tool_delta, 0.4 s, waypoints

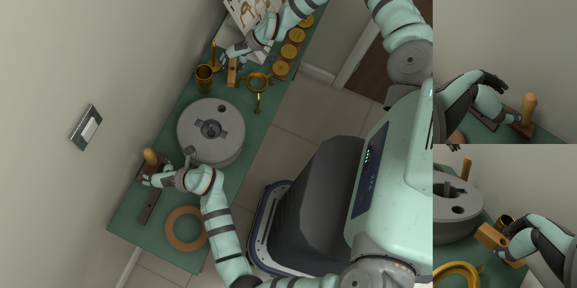R 50 1239 629, -8 97 -25, -100 -7 4, 18, tips 13 25 104, 17 56 105, 3 56 105. L -173 1202 307, -35 71 62, 87 0 49, 51, tips 12 -7 105, 18 -71 106, 4 -71 106. Camera 2119, 0 95 30, 100 0 0

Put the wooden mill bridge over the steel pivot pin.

R558498466510503466485t502516495i500490497m500495498 L500500500500500500501t500500500i500499500m500500500
